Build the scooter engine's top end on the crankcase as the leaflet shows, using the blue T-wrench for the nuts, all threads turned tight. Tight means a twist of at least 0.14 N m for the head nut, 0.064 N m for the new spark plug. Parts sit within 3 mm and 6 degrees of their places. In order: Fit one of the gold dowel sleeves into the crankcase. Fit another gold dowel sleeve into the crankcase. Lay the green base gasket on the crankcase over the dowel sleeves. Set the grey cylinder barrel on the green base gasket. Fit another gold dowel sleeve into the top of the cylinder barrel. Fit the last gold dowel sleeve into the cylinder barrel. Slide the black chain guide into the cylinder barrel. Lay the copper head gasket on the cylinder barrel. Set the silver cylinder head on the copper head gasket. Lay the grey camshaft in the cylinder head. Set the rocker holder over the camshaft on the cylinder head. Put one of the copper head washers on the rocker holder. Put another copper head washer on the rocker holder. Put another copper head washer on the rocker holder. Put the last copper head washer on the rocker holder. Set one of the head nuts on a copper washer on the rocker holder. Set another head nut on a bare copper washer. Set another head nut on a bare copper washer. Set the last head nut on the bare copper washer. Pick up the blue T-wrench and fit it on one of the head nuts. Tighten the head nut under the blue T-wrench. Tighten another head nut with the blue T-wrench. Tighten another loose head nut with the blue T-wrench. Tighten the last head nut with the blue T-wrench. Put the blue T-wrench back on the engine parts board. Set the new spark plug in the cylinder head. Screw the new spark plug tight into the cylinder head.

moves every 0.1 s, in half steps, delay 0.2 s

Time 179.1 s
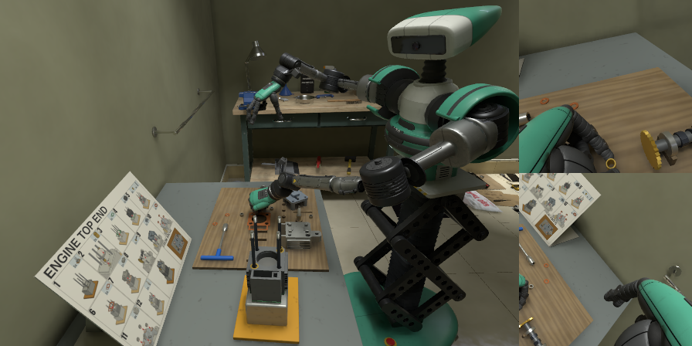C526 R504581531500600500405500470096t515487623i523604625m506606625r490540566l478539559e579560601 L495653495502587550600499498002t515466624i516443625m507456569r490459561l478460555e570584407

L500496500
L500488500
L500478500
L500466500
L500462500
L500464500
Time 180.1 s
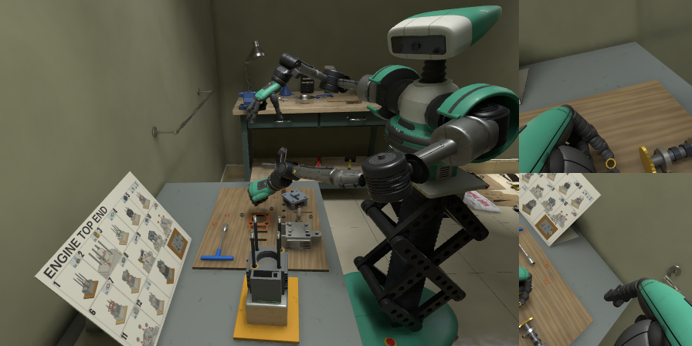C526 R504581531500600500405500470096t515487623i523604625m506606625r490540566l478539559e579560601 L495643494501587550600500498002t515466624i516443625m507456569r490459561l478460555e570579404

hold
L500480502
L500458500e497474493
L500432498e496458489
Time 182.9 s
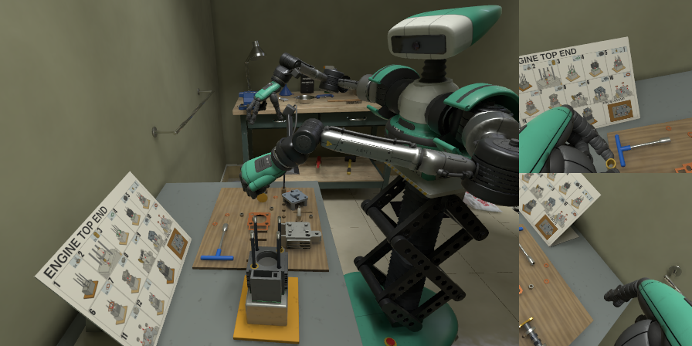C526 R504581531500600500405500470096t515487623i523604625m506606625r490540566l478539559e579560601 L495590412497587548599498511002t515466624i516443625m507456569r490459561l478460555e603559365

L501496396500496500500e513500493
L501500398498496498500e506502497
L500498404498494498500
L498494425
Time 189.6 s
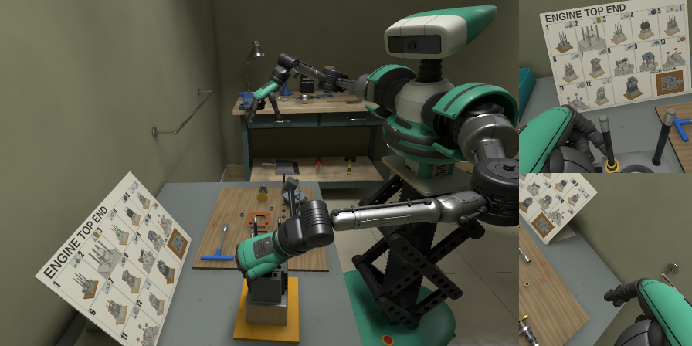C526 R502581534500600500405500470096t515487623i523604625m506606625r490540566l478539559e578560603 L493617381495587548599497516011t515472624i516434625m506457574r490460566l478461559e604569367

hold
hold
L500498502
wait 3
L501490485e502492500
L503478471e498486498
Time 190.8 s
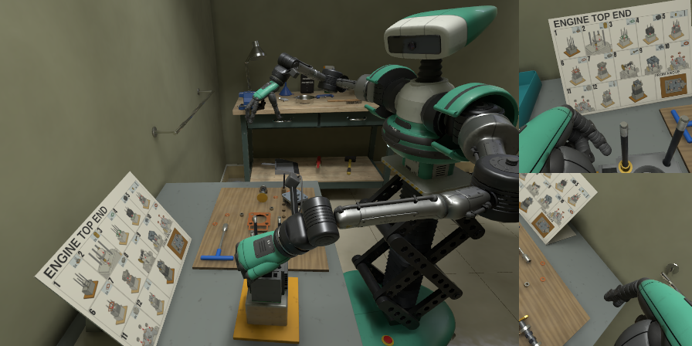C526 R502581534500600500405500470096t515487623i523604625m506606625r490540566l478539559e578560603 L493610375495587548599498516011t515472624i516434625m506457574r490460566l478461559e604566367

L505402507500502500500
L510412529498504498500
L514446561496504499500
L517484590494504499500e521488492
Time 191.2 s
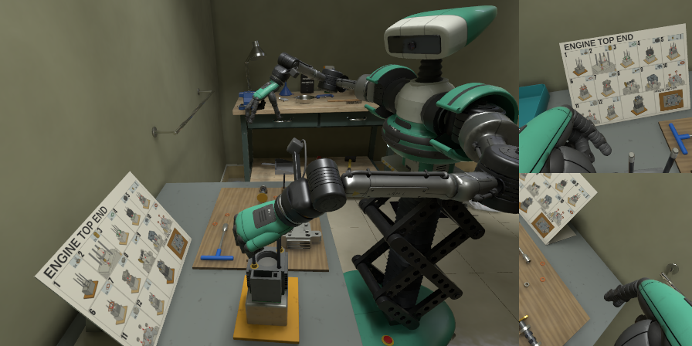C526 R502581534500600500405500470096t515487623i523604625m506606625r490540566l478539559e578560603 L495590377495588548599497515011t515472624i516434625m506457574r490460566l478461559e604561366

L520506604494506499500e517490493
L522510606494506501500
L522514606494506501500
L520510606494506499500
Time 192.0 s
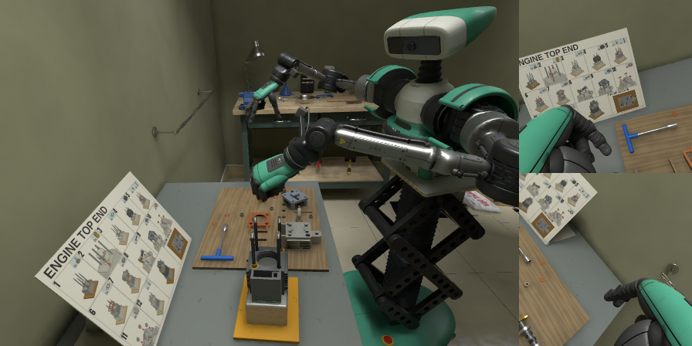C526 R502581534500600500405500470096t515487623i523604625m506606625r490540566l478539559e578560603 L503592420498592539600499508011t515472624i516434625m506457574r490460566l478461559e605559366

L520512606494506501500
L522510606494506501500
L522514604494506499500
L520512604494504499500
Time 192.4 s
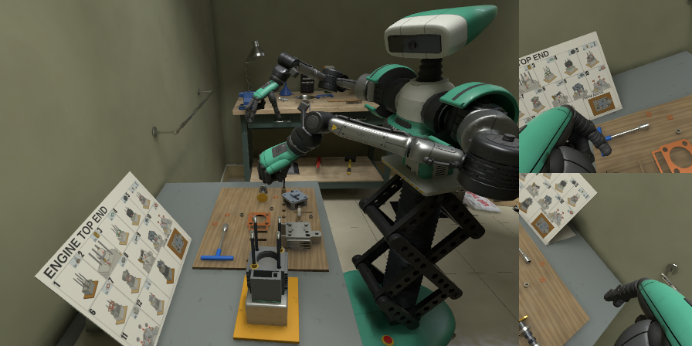C526 R502581534500600500405500470096t515487623i523604625m506606625r490540566l478539559e578560603 L507595443499594534600500504011t515472624i516434625m506457574r490460566l478461559e597557370

L520512604494504499500e443488543
L520512604494506501500e442488550
L520510604492506501500e441490556
L522510606492506501500e441492564
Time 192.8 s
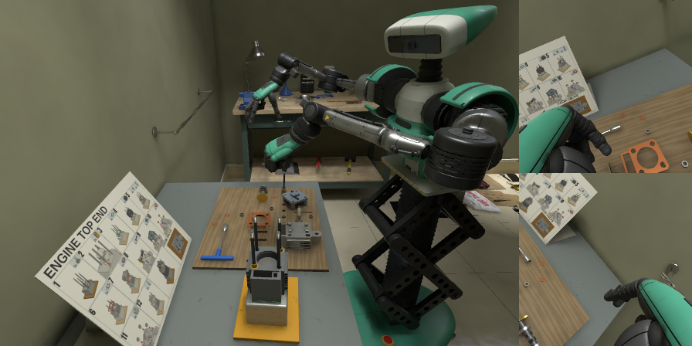C526 R502581534500600500405500470096t515487623i523604625m506606625r490540566l478539559e578560603 L511598465500595530600499500011t515472624i516434625m506457574r490460566l478461559e585556379

L520510604494504501500e444492570
L520512604494504499500e447494575
L520512604494504499500e451494583
L520510604494506501500e457494585
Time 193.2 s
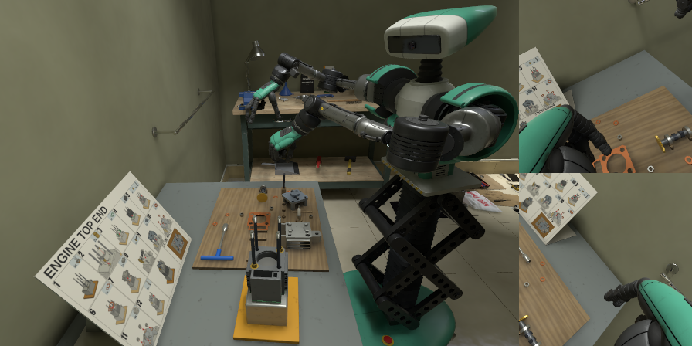C526 R502581534500600500405500470096t515487623i523604625m506606625r490540566l478539559e578560603 L515600485501597525600500497011t515472624i516434625m506457574r490460566l478461559e575554390

L520510604494506501500e463494593
L520514604494504501500
L520530596494504501500
L517550580494504501500
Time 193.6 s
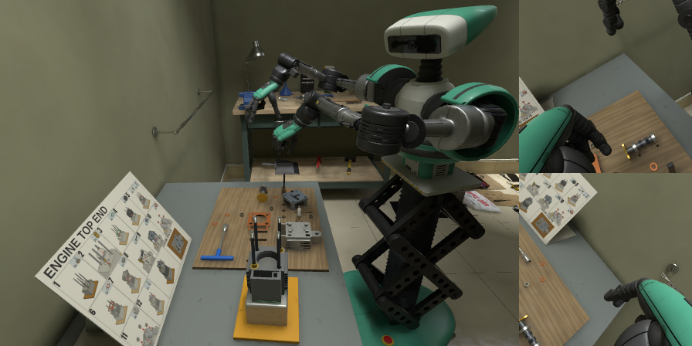C526 R502581534500600500405500470096t515487623i523604625m506606625r490540566l478539559e578560603 L520603511502598520600499493011t515472624i516434625m506457574r490460566l478461559e563553415

L510572551e490530555
L504586522e496534523
L502576502
L502552498
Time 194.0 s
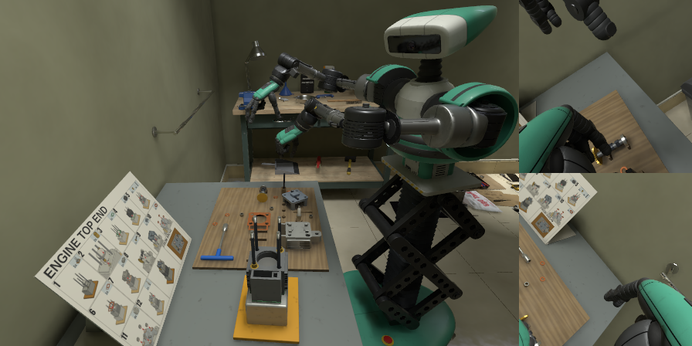C526 R502582534500600500405500470096t515487623i523604625m506606625r490540566l478539559e578560603 L522615523503599517600499491011t515472624i516434625m506457574r490460566l478461559e561557427

L502528498500500502500
hold
hold
hold
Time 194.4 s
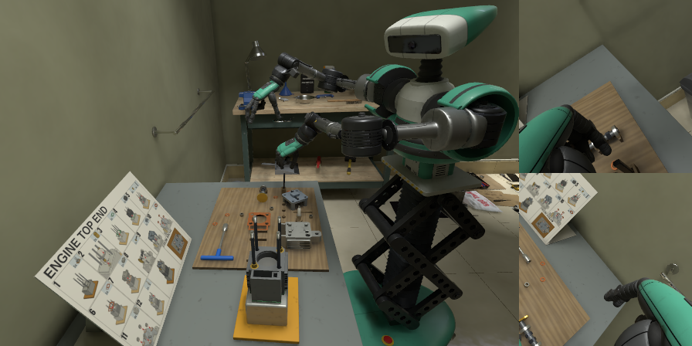C526 R502581534500600500405500470096t515487623i523604625m506606625r490540566l478539559e578560603 L523625523502598517600500491011t515472624i516434625m506457574r490460566l478461559e561563428

L490514500
L482528503500498500500
L486534503
L492532501500498500500
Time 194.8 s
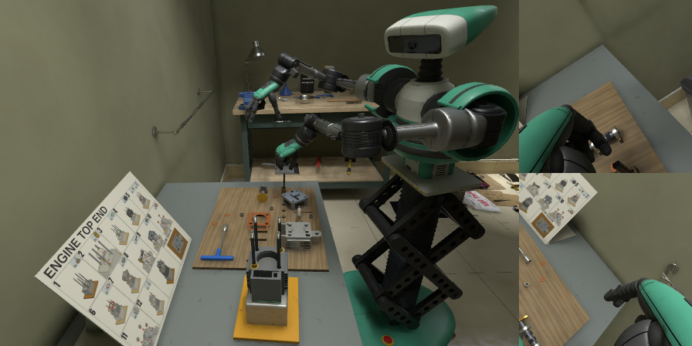C526 R502581534500600500405500470096t515487623i523604625m506606625r490540566l478539559e578560603 L521628523502598517600500492011t515472624i516434625m506457574r490460566l478461559e561565429

L498526500
L502520500
hold
L500502500
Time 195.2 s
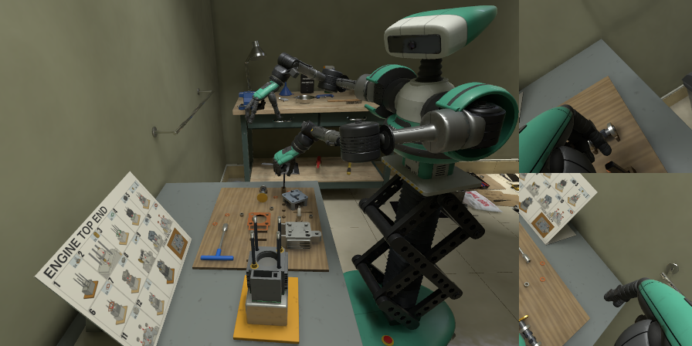C526 R502581534500600500405500470096t515487623i523604625m506606625r490540566l478539559e578560603 L520634523502598517600499492011t515472624i516434625m506457574r490460566l478461559e561568430

hold
Lt500496500i500504500
hold
Lt500496500i500504500
Lt500496500i500505500
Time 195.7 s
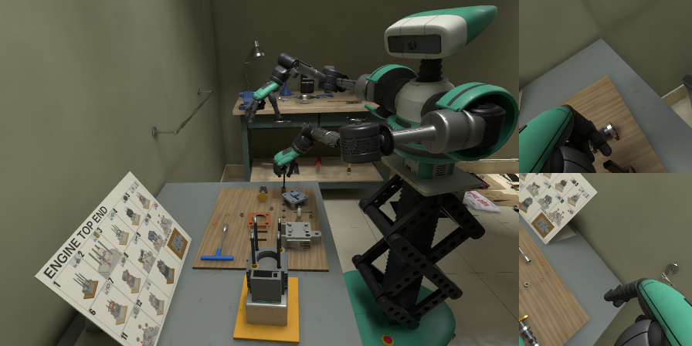C526 R502581534500600500405500470096t515487623i523604625m506606625r490540566l478539559e578560603 L520634523502598517600500492007t515469624i516437625m506457574r490460566l478461559e561568430

hold
Lt499496500i500505500
Lt500496500i501505500
Lt500496500i501505500
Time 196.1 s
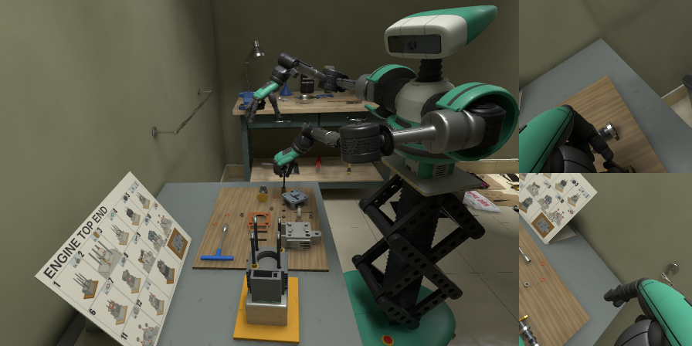C526 R502581534500600500405500470096t515487623i523604625m506606625r490540566l478539559e578560603 L520634523502598517600500492001t515465624i516442625m506456574r490460566l478461559e561568430

Lt500500499i500503500
Lt500496498i500505498m500500499r500500499
Lt501493498i501507497m500500497r500500497l501500497
Lt501492498
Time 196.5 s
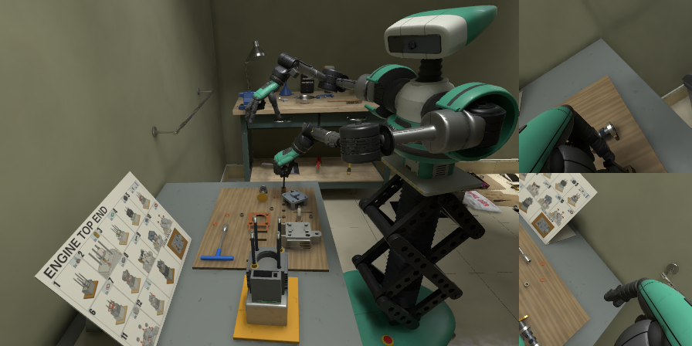C526 R502581534500600500405500470096t515487623i523604625m506606625r490540566l478539559e578560603 L520634523502598517600500492000t515464624i516445626m506456574r490460566l478461559e561568430

Lt501492498m500500497r500500497
Lm500500497r500500497l500500498
Li501507498m500500497l500500498
Lm500500497r500500497l500500498
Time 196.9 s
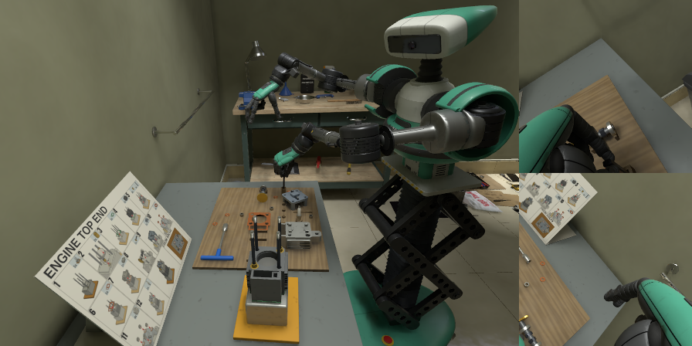C526 R502581534500600500405500470096t515487623i523604625m506606625r490540566l478539559e578560603 L520634523502598517600500493000t515463624i516445625m506456570r491460562l479460556e561568430

hold
Lm500500497r499499498l500499498
L500494500
L500486500e499486496
L500480500m500499499r500499499l500499499
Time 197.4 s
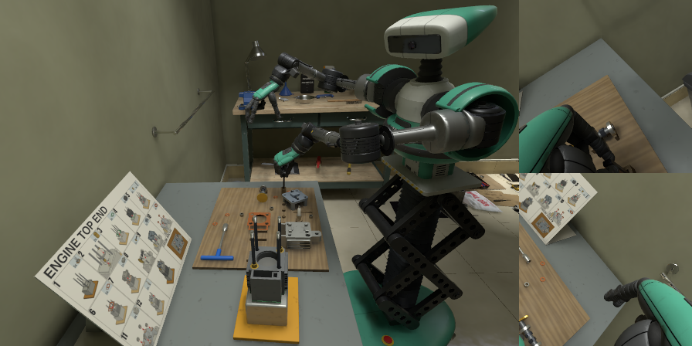C526 R502581534500600500405500470096t515487623i523604625m506606625r490540566l478539559e578560603 L520634523502598517600500492000t515463624i516445626m506456566r490460559l479460553e561568430

L500478500
L500478500
L500478498
L500478500
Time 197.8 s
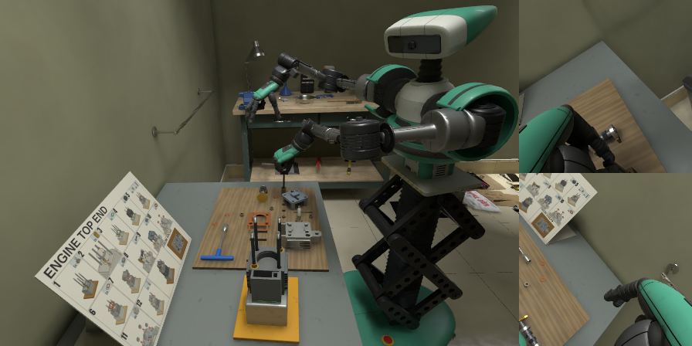C526 R502581534500600500405500470096t515487623i523604625m506606625r490540566l478539559e578560603 L520631523502598517600500492000t515463624i516445626m506455565r490459558l478459552e561566430

L500478500
L500474500
L500468500
L500462500e500478498
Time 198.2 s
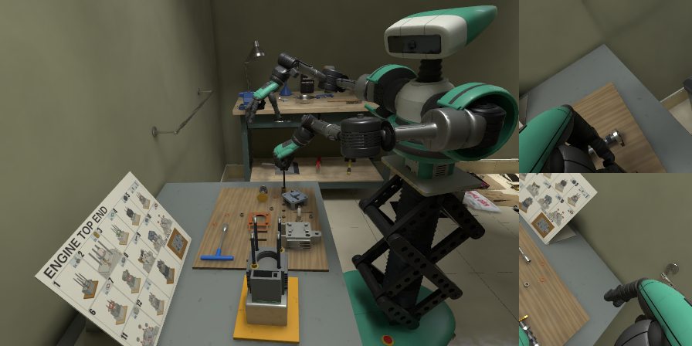C526 R502581534500600500405500470096t515487623i523604625m506606625r490540566l478539559e578560603 L520626523502598517600500493000t515463624i516445626m506455565r490459558l478459552e561563429

L500458500e500474498
L500466500
L500482500
hold
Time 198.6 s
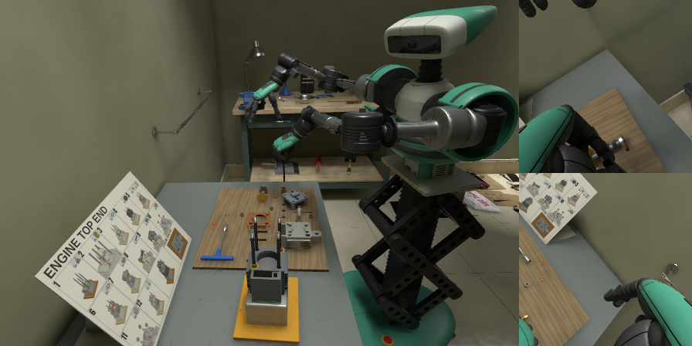C526 R502581534500600500405500470096t515487623i523604625m506606625r490540566l478539559e578560603 L520618523502598517600500492000t515463624i516445626m506455565r490459558l478459552e561559428

hold
hold
L502480500
L500456500
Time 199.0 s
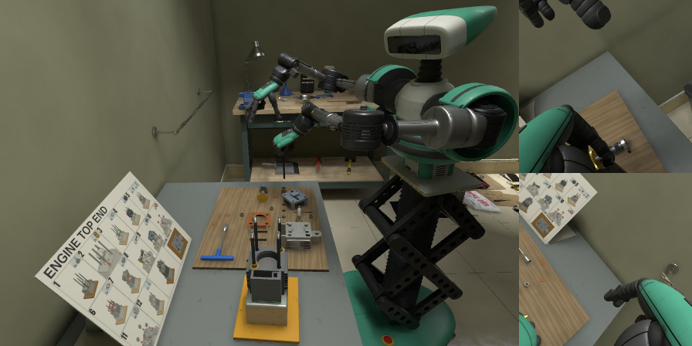C526 R502581534500600500405500470096t515487623i523604625m506606625r490540566l478539559e578560603 L519616523502598517600500492000t515463624i516445626m506455565r490459558l478459552e561559428

L500428500
L500408500e504456501
L500396500e506450501
L498392500e507452505
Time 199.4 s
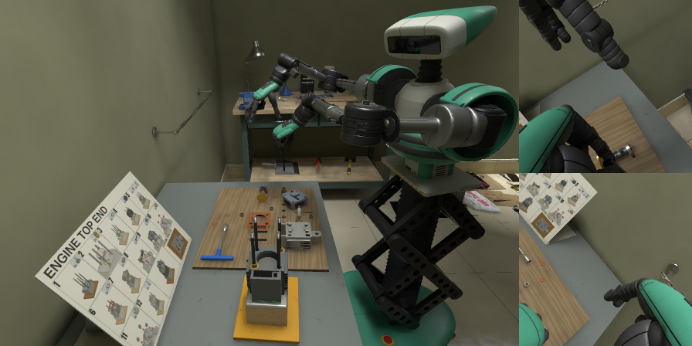C526 R502581534501600500405500470096t515487623i523604625m506606625r490540566l478539559e578560603 L520602523502598517600500493000t515463624i516445626m506455565r490459558l478459552e561553428

L498392500e509454504
Re500500500 L498390498e511454506
L497394484e512456498
L498408466e512468477
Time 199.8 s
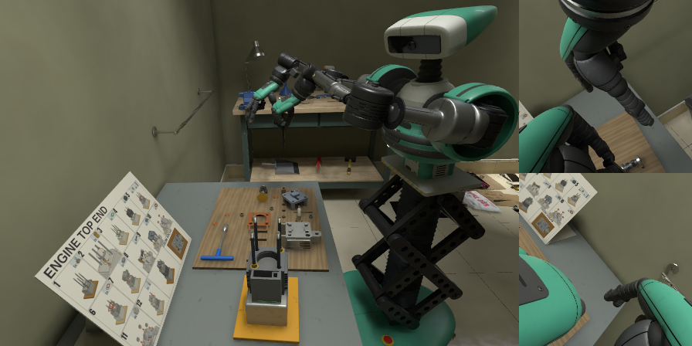C526 R502581534500600500405500470096t515487623i523604625m506606625r490540566l478539559e578560603 L519579523502598517600500493000t515463624i516445626m506455565r490459558l478459552e563542429

L494436436500502500500e513478449
L489470408
L488488394500502500500
L488498392
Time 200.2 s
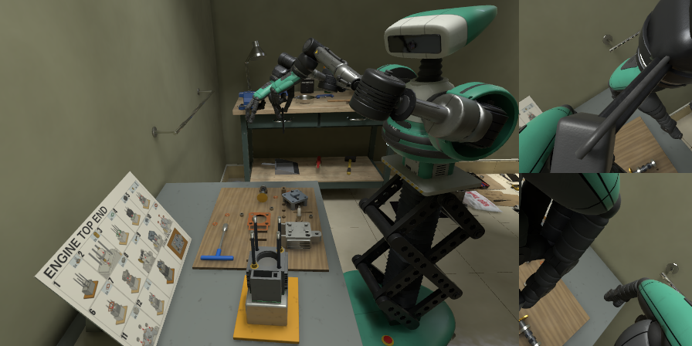C526 R502581534500600499405500470096t515487623i523604625m506606625r490540566l478539559e578560603 L518565513502599517600500492000t515463624i516445626m506455565r490459558l478459552e565537424

L488502392500502500500
L488500394500504500500e535516414
L490500394
L490500392
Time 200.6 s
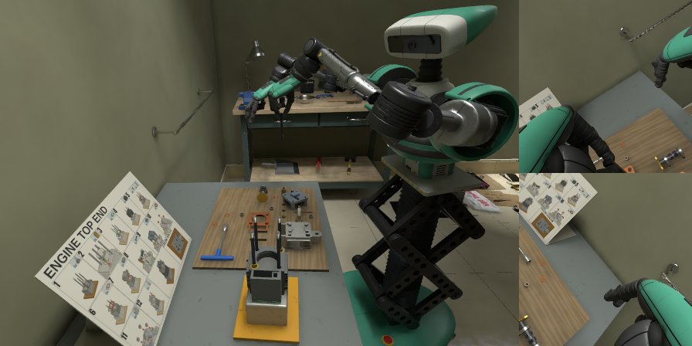C526 R502581534501600499405500470096t515487623i523604625m506606625r490540566l478539559e578560603 L515565489501598518600501490000t515463624i516445626m506455565r490459558l478459552e570541404

L488500392500502500500
L488500392
L488500394500502498500
L490500394e548514450
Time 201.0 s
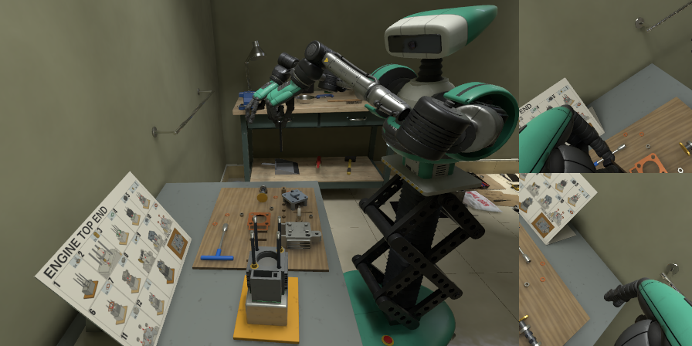C526 R502581534500600499405500470096t515487623i523604625m506606625r490540566l478539559e578560603 L513565463501598518599501489000t515463624i516445626m506455565r490459558l478459552e581547384

L490500394500502500500e550512454
L488500392e545516461
L488498392498502500500e543512467
L488500394498504500500e539512472
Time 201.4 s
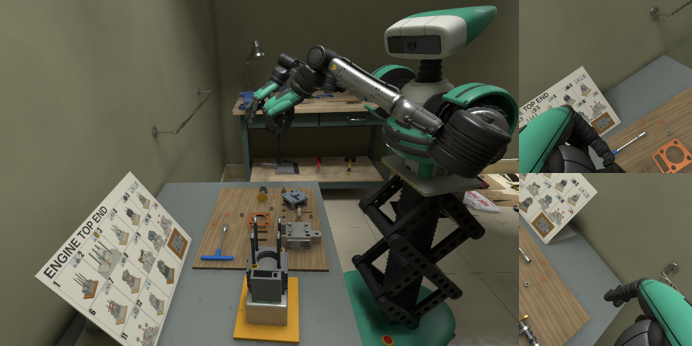C526 R502581534500600499405500470096t515487623i523604625m506606625r490540566l478539559e578560603 L511565443501598518599501487000t515463624i516445626m506455565r490459558l478459552e589550376

L488498394e536510477
L488502392500502500500e535508479
L488500392e528506485
L488500394500502502500
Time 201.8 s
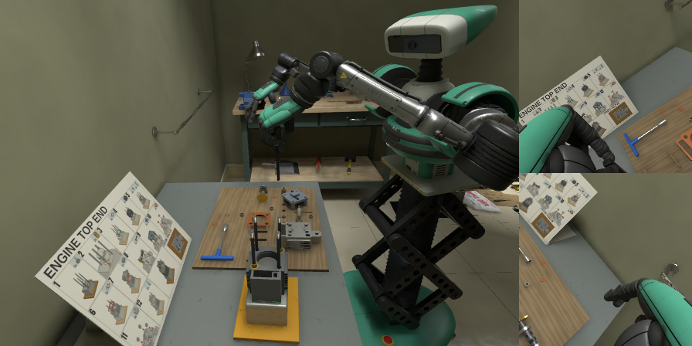C526 R502581534500600499405500470096t515487623i523604625m506606625r490540566l478539559e578560603 L508565416501599517599501485000t515463624i516445626m506455565r490459558l478459552e600553369

L488500394
L490502392
L490514396498502500500
L490530406
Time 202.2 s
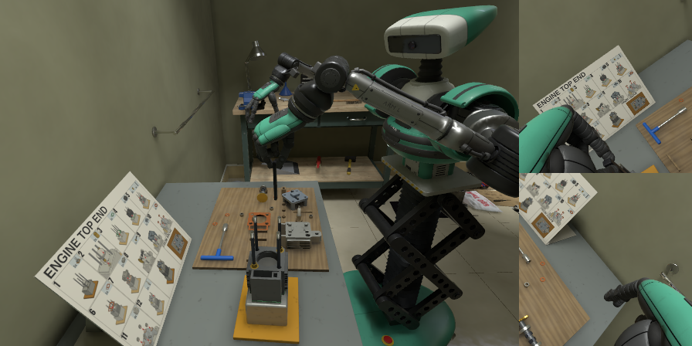C526 R502581534500600500405500470096t515487623i523604625m506606625r490540566l478539559e578560603 L505565393501598517599502484000t515463624i516445626m506455565r490459558l478459552e604555367

L493560430
L496588456
L500600478e526526489
L501596494e522518490
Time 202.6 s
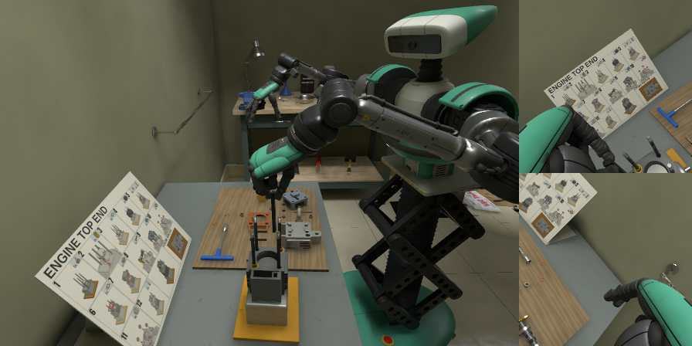C526 R502581534500600500405500470096t515487623i523604625m506606625r490540566l478539559e578560603 L503578377501599517599502483000t515463624i516445626m506455565r490459558l478459552e606559366

L502576502
L502554502t502494498r500499499
L500526502
hold
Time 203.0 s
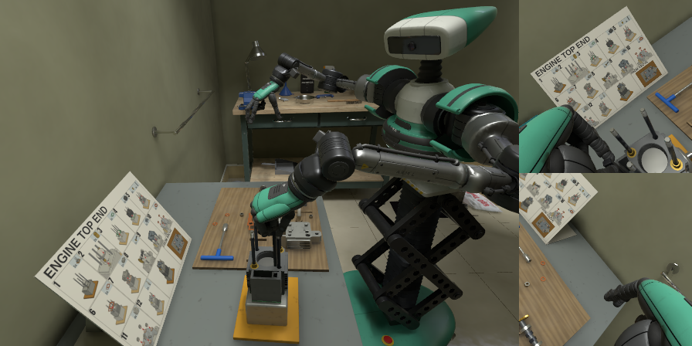C526 R502581534500600500405500470096t515487623i523604625m506606625r490540566l478539559e578560603 L503594376501599516599502483000t515463624i516445626m506455565r490458558l478459552e610562364

hold
hold
hold
L500496498503496504500
L501494496503492506500
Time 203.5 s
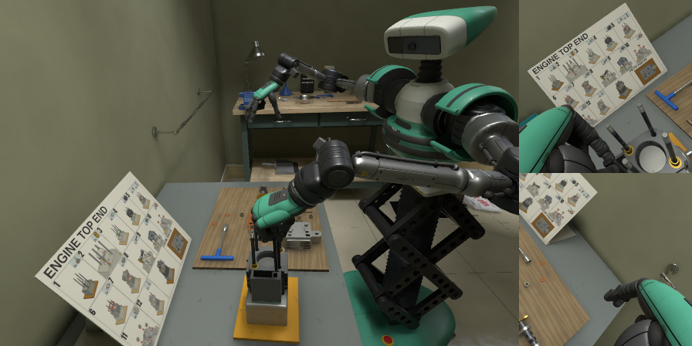C526 R502581534500600500405500470096t515487623i523604625m506606625r490540566l478539559e578560603 L504596377501599516599502483000t516463624i516445626m506455565r490458557l478459552e610563364

L503494495501488508500
L501494496501488508500
hold
L500498500
